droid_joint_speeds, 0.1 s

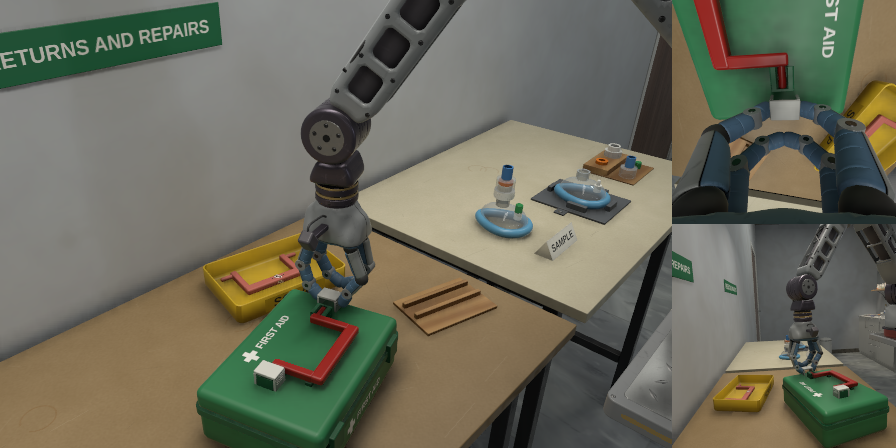R joints -26 40 107 1 34 8, 739 237 109, -1 1 -100, 96 28 -1, 24, tips 19 -19 146, 18 22 147, -18 4 140, -18 -5 140. Torso joints 472. Camera 234 759 627, 61 -63 -49, -72 -70 0

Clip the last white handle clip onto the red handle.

[-0.01, -0.15, -0.02, 0.00, 0.18, 0.01, 0.92, 0.000, 0.000, 0.000, 0.000, 0.000, 0.000, 0.000, 0.000, 0.000, 0.000, 0.000, 0.000, 0.000]
